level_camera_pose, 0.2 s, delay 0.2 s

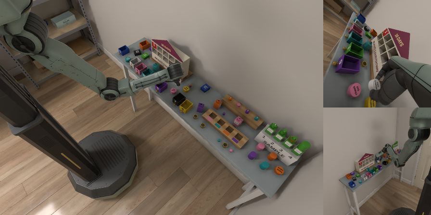R 81 931 815, 28 96 7, -13 -3 99, 19, tips 20 30 148, 20 82 150, 8 54 76, -13 51 68. Base. Camera 1008, -2 83 55, 100 2 0
R520733454528596507487497599019t500500500i500500500m500500500r500500500 B500500500

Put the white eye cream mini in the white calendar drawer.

R499732467526596510472497596004t500509498i501491498
